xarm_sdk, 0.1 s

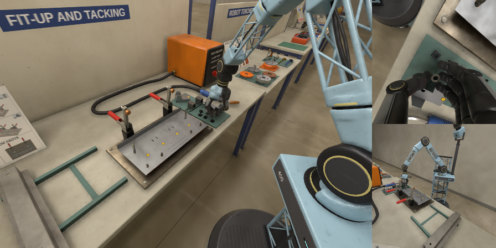R 353 -555 849, 6 0 -100, 99 -9 6, 16, tips 0 -18 174, 30 15 176, 0 21 178, -30 15 176. Base. Camera 472 284 1433, 4 -77 -64, -99 -10 5
arm.set_servo_cartesian([353.2, -554.6, 848.7, 176.4, -0.4, 84.9])
arm.set_gripper_position(88)
arm.move_thumb(0.0, -18.2, 174.2)
arm.move_index(30.3, 15.4, 176.2)
arm.move_middle(0.0, 20.9, 178.1)
arm.move_ring(-30.3, 15.3, 176.4)
base.move(0.0, 0.0, 0.0)

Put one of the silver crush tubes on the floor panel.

arm.set_servo_cartesian([352.9, -554.7, 848.7, 176.4, -0.4, 84.9])
arm.set_gripper_position(4)
arm.move_thumb(0.0, -11.7, 171.6)
arm.move_index(30.3, 13.4, 176.2)
arm.move_middle(0.0, 10.7, 176.0)
arm.move_ring(-30.3, 13.8, 175.9)
